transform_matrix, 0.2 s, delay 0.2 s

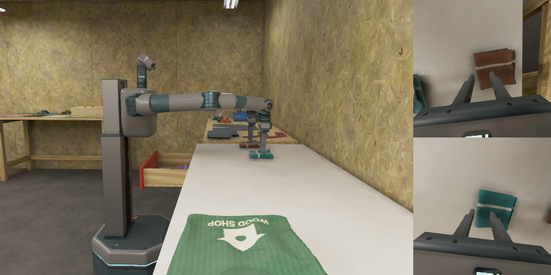R 792 -163 866, 0 15 -99, 0 99 15, 46. L 761 160 865, 0 15 -99, 1 99 15, 46. Base. Camera 496 -1885 1206, -2 99 -16, 100 2 0
right matrix: -1.000 0.001 -0.004 0.792 0.001 0.989 0.151 -0.163 0.004 0.151 -0.989 0.866; gripper: 0.046
left matrix: -1.000 0.005 -0.002 0.761 0.005 0.989 0.150 0.160 0.003 0.150 -0.989 0.865; gripper: 0.046
base: 0.000 0.000 0.000

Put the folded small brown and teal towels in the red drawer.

right matrix: -1.000 0.001 -0.003 0.793 0.000 0.988 0.152 -0.158 0.003 0.152 -0.988 0.825
left matrix: -1.000 0.005 -0.004 0.762 0.005 0.988 0.155 0.164 0.005 0.155 -0.988 0.825
